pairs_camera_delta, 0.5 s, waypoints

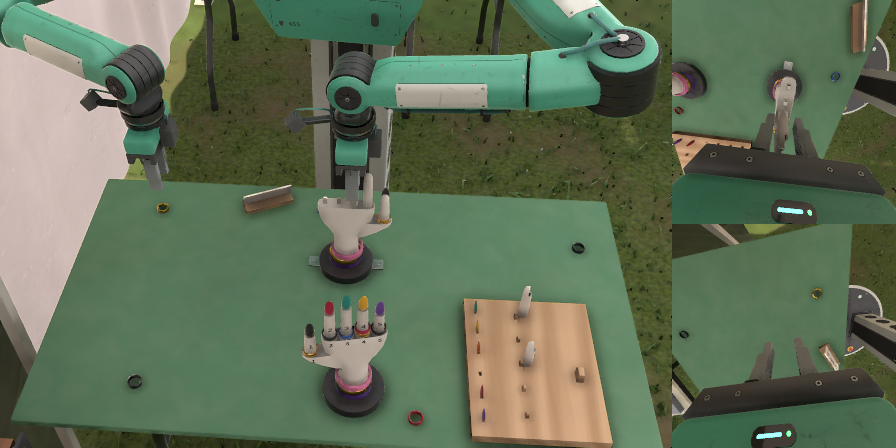R -303 -83 1367, 2 70 72, 8 -72 69, 31. L 28 -62 1324, 1 70 71, 8 -71 70, 28. Base. Camera 1094, -1 -70 -71

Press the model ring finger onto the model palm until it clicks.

R: position x=+0 y=+1 z=+0 | L: position x=+1 y=-50 z=-53 rotation rx=+0.0 ry=+0.3 rz=+0.3 | base forward=+0 left=+0 turn_left=+0.0
